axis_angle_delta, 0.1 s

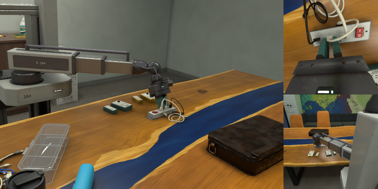R 581 453 38, 45 0 -89, 0 -100 0, 14. Base. Camera 1450 -520 545, -68 65 -33, 67 74 6

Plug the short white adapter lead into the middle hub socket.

position: 0.0 0.0 0.1; rotation: -0.10 0.98 0.16 0.1; gripper: 2.9
base: 0.0 0.0 0.0
